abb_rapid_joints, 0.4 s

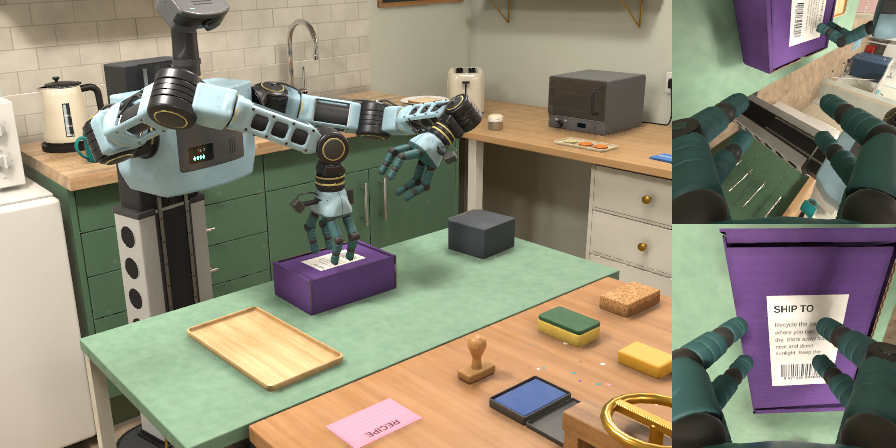R joints 116 8 -127 80 -55 66 70, 500 -28 107, -3 0 -100, -97 25 3, 55, tips 19 -37 131, 19 34 131, -19 34 131, -19 -37 131. L joints 70 47 -56 68 -58 107 -80, 489 216 192, -36 -69 -63, -16 -62 77, 57, tips 19 37 131, 19 -36 132, -19 -37 131, -19 37 131. Torso joints 646. Base. Camera 1487 -1146 653, -62 72 -31, 76 65 -4
T_ROB_R: MoveAbsJ [115.9,8.3,-126.7,80.3,-54.8,66.4,70.2], vmax, fine, tool0;
T_ROB_R: g_MoveTo 55.0;
T_ROB_R: Set_thumb [19.3,-37.1,131.1];
T_ROB_R: Set_index [18.6,34.1,130.9];
T_ROB_R: Set_middle [-18.6,33.9,131.2];
T_ROB_R: Set_ring [-18.6,-36.6,131.3];
T_ROB_L: MoveAbsJ [70.1,46.7,-55.8,68.4,-57.9,107.1,-79.7], vmax, fine, tool0;
T_ROB_L: g_MoveTo 57.0;
T_ROB_L: Set_thumb [18.6,36.7,131.0];
T_ROB_L: Set_index [18.6,-36.5,131.5];
T_ROB_L: Set_middle [-18.6,-36.8,131.1];
T_ROB_L: Set_ring [-18.6,36.7,131.3];
Set_torso [645.8];
Set_base [0.0,0.0,0.0];

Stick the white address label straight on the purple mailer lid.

T_ROB_R: MoveAbsJ [132.5,32.9,-128.6,110.1,-55.0,61.1,72.1], vmax, fine, tool0;
T_ROB_R: g_MoveTo 58.4;
T_ROB_R: Set_thumb [18.2,-37.7,131.1];
T_ROB_R: Set_index [18.6,37.3,131.0];
T_ROB_R: Set_middle [-18.6,36.9,131.1];
T_ROB_R: Set_ring [-18.6,-37.8,131.3];
T_ROB_L: MoveAbsJ [70.0,46.8,-55.8,68.4,-58.0,107.1,-79.8], vmax, fine, tool0;
T_ROB_L: g_MoveTo 57.5;
T_ROB_L: Set_thumb [18.6,36.9,131.0];
T_ROB_L: Set_index [18.6,-36.9,131.5];
T_ROB_L: Set_middle [-18.6,-37.2,131.1];
T_ROB_L: Set_ring [-18.6,37.1,131.3];
Set_base [0.0,0.1,0.0];
